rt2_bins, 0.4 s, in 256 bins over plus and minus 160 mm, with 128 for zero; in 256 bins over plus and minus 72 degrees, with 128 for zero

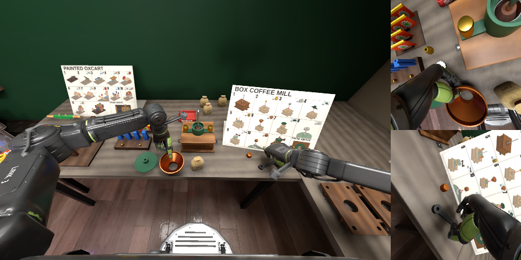R 409 -350 29, 10 -30 -95, 94 33 0, 16, tips 18 25 107, 17 68 108, 6 44 74, -10 40 66, -21 39 60. L 427 116 42, -57 -21 -79, -74 -28 61, 0, tips 15 -40 124, 24 -50 125, 7 -51 125, -10 -42 56, -22 -42 51. Base. Head 0 47. Camera 102 -1 558, 69 0 -73, 0 -100 0

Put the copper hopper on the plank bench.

0 128 128 128 128 128 128 213 128 128 128 128 128 128 128 128 128 128 128 128 128 128 128 128 128 126 128 128 128 248 126 149 135 131 116 132 130 115 133 128 128 128 128 128 128 128 128 128 128 128
